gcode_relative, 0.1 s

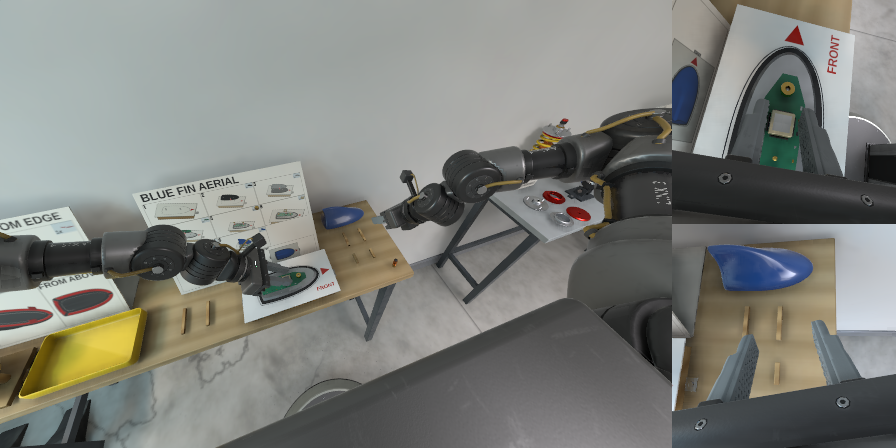R 510 -307 144, 64 15 -75, 23 -97 0, 50. L 454 9 71, 2 -68 -73, -100 -2 -1, 28. Base. Camera 125 -25 626, 63 -22 -75, -32 -95 0

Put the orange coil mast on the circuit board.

T1 G91 G1 X-4.2 Y-0.4 Z-4.9 A-1.0 B2.1 C3.7 S47.0
T2 G91 G1 X2.9 Y10.1 Z7.9 A0.2 B0.2 C2.9 S28.5
